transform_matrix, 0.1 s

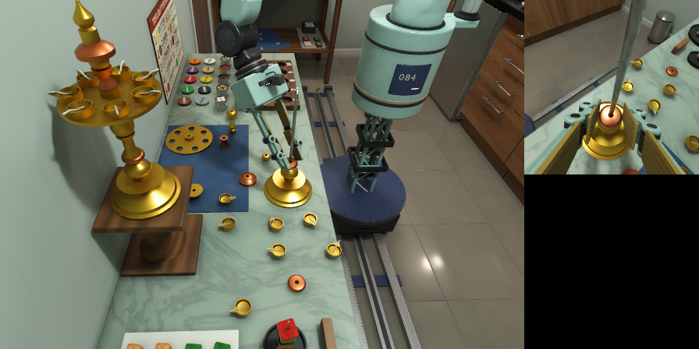R 525 -466 133, 46 41 -79, 67 -74 0, 43. Camera 1197 -564 726, -71 2 -70, 3 100 1
matrix: 0.587 0.667 0.459 0.525 0.524 -0.745 0.413 -0.466 0.618 -0.002 -0.786 0.133; gripper: 0.043

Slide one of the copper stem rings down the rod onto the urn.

matrix: 0.587 0.667 0.459 0.525 0.525 -0.745 0.411 -0.465 0.616 0.000 -0.788 0.133; gripper: 0.060
